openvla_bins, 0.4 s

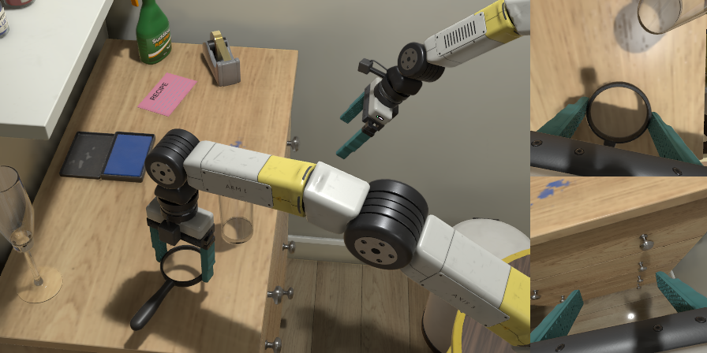R 184 -96 1665, -53 53 66, 15 -71 69, 110. L -149 161 1338, -2 72 69, 89 33 -32, 89. Camera 1312, -1 -70 -72

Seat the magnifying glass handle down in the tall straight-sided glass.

128 128 128 128 128 128 255 136 105 114 146 131 122 182
